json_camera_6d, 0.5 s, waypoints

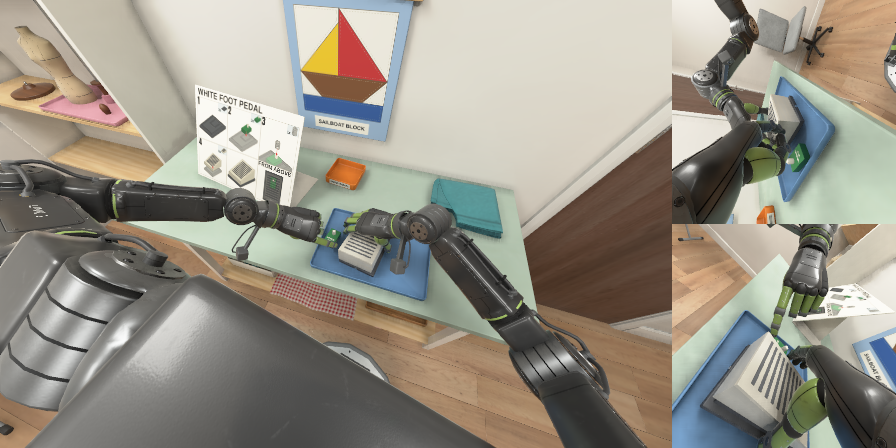R 87 46 638, 1 41 91, -88 -43 20, 96, tips 15 -17 120, 21 112 121, 4 112 122, -13 113 119, -28 107 100. L -56 26 632, 30 10 95, -91 -28 31, 0, tips 33 -78 95, 29 -109 121, 5 -41 64, -10 -38 59, -22 -37 55. Base. Head 28 54. Camera 590, 0 -59 -81
{"right": {"position": [0.087, 0.046, 0.638], "rotation": [-0.471, 0.809, -0.352, -0.882, -0.426, 0.202], "gripper": 0.096, "thumb": [0.015, -0.017, 0.120], "index": [0.021, 0.112, 0.121], "middle": [0.004, 0.112, 0.122], "ring": [-0.013, 0.113, 0.119], "little": [-0.028, 0.107, 0.100]}, "left": {"position": [-0.056, 0.026, 0.632], "rotation": [-0.301, 0.953, -0.006, -0.907, -0.285, 0.312], "gripper": 0.000, "thumb": [0.033, -0.078, 0.095], "index": [0.029, -0.109, 0.121], "middle": [0.005, -0.041, 0.064], "ring": [-0.010, -0.038, 0.059], "little": [-0.022, -0.037, 0.055]}, "base": [0.000, 0.000, 0.000], "head": [0.482, 0.943]}

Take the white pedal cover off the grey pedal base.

{"right": {"position": [0.082, 0.050, 0.639], "rotation": [-0.459, 0.820, -0.343, -0.885, -0.389, 0.257], "gripper": 0.096, "thumb": [0.015, -0.018, 0.120], "index": [0.021, 0.111, 0.121], "middle": [0.004, 0.112, 0.122], "ring": [-0.013, 0.112, 0.119], "little": [-0.028, 0.109, 0.098]}, "left": {"position": [-0.056, 0.026, 0.632], "rotation": [-0.302, 0.953, -0.006, -0.906, -0.285, 0.312], "gripper": 0.000, "thumb": [0.033, -0.078, 0.095], "index": [0.029, -0.109, 0.121], "middle": [0.005, -0.041, 0.064], "ring": [-0.010, -0.038, 0.059], "little": [-0.022, -0.037, 0.054]}, "base": [0.000, 0.000, 0.000], "head": [0.481, 0.943]}
